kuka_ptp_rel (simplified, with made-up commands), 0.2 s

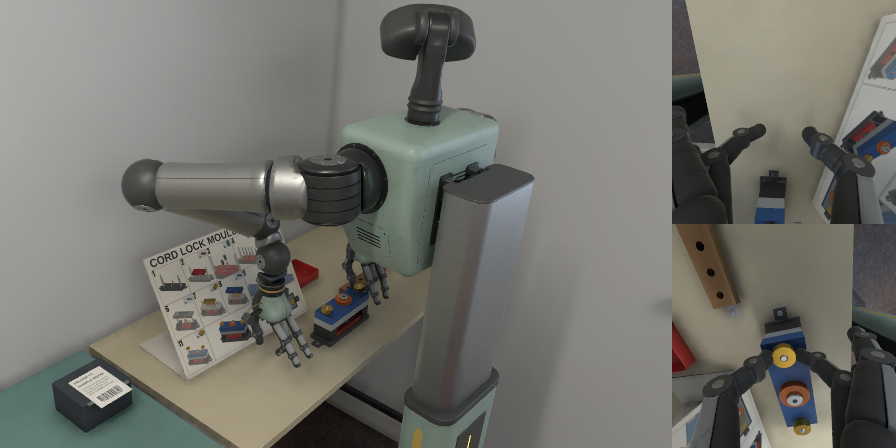R joints 80 44 -117 131 -67 -28 -5, 311 -196 104, 0 0 -100, -100 3 0, 22, tips 0 -20 145, 23 78 145, 0 19 146, -23 87 141. L joints 84 31 -126 131 -62 -29 9, 288 155 93, 0 0 -100, 100 9 0, 42, tips 0 30 145, 23 -102 129, 0 -29 147, -23 -100 131. Torso joints 865. Base. Camera -600 1012 1018, 58 -69 -44, -74 -67 8

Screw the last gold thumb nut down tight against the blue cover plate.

R: PTP_REL {A1 -1.11, A2 0.38, A3 1.34, A4 -0.23, A5 -0.83, A6 -0.06, A7 23.80}
R: GRIP(7.3)
R: SET_thumb({thumb_x 0.0, thumb_y -9.0, thumb_z 3.2})
R: SET_middle({middle_x 0.0, middle_y 12.5, middle_z 5.8})
L: PTP_REL {A1 -0.07, A2 0.01, A3 -0.02, A4 -0.09, A5 0.06, A6 -0.03, A7 -0.10}
L: GRIP(41.7)
